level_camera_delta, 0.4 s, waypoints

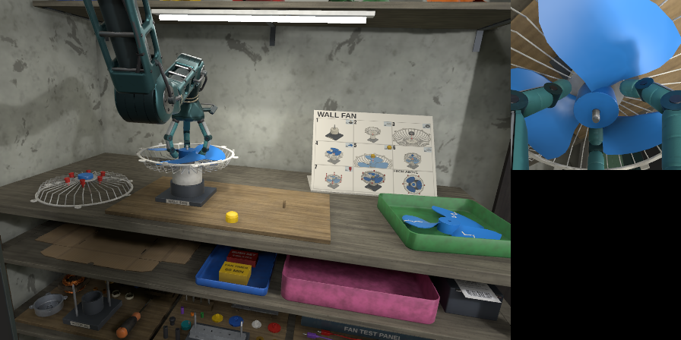R -188 218 947, 0 100 0, 26 0 -97, 65, tips 0 -40 152, 34 20 152, -36 21 152. Base. Camera 370, 1 27 96, 100 -5 0

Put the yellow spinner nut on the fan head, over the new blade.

R500489500501500500498t500500500i500500500m502499500
